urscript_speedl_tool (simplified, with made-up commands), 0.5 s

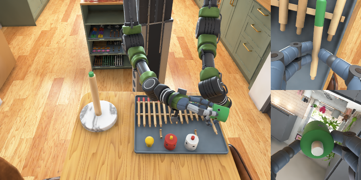R 267 551 470, 94 7 -32, 24 52 82, 42, tips 0 -29 144, 12 30 146, -12 30 146. L 359 774 594, -1 100 0, 99 1 12, 5, tips 0 11 144, 12 -11 146, -12 -12 146. Base. Camera 1762, 0 69 72, 100 0 0

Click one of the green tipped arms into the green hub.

right: speedl(in_tool([-0.001, 0.001, 0.000, 0.00, 0.00, 0.00]), a=5)
right: rq_move(199)
right: set_thumb([0.000, 0.000, 0.000])
right: set_index([0.000, 0.000, 0.000])
right: set_middle([0.000, 0.000, 0.000])
left: speedl(in_tool([-0.032, -0.057, -0.161, 1.16, -0.10, 0.56]), a=5)
left: rq_move(255)
left: set_thumb([0.000, 0.000, 0.000])
left: set_index([0.000, 0.000, 0.000])
left: set_middle([0.000, 0.000, 0.000])
set_base([0.000, 0.000, 0.000])
